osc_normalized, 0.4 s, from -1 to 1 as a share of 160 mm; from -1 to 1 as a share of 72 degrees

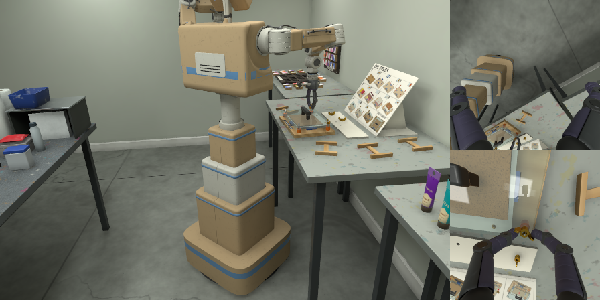R 411 -221 892, 0 0 -100, 59 81 0, 21, tips 0 -19 146, 0 19 147. L 391 429 1130, 0 0 -100, 98 18 0, 126, tips 0 101 127, 0 -103 129. Base. Camera -1158 -1090 1412, 65 65 -40, 68 -73 -6

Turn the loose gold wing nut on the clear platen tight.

[0.000, -0.001, 0.067, 0.003, -0.004, -0.420, 0.67, 0.000, 0.000, 0.000, 0.000, 0.000, 0.000, 0.000, -0.003, 0.001, 0.000, 0.000, 0.000, -1.00, 0.000, 0.000, 0.000, 0.000, 0.000, 0.000, 0.000, 0.000, 0.000]
